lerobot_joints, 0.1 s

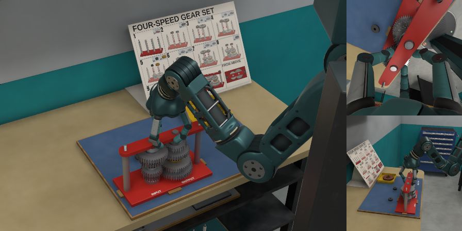R joints -64 20 116 -20 -101 -158, 294 360 161, 0 0 -100, -85 -53 0, 44, tips 0 -34 152, 25 14 151, -24 14 151. Torso joints 758. Base. Camera -778 336 989, 82 0 -58, 2 -100 2
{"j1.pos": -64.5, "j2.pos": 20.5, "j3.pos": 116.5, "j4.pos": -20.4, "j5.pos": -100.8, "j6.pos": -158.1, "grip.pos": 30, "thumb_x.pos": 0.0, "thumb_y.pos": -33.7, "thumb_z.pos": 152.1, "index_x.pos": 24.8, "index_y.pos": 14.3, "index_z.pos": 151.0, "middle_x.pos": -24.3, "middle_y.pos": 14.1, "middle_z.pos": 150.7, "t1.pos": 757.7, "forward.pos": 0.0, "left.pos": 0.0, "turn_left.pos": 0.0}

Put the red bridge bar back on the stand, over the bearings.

{"j1.pos": -64.4, "j2.pos": 20.5, "j3.pos": 116.2, "j4.pos": -20.2, "j5.pos": -100.5, "j6.pos": -158.2, "grip.pos": 20, "thumb_x.pos": 0.0, "thumb_y.pos": -28.2, "thumb_z.pos": 150.2, "index_x.pos": 24.3, "index_y.pos": 10.8, "index_z.pos": 150.5, "middle_x.pos": -23.8, "middle_y.pos": 10.5, "middle_z.pos": 150.2, "t1.pos": 757.6, "forward.pos": 0.0, "left.pos": 0.0, "turn_left.pos": 0.0}
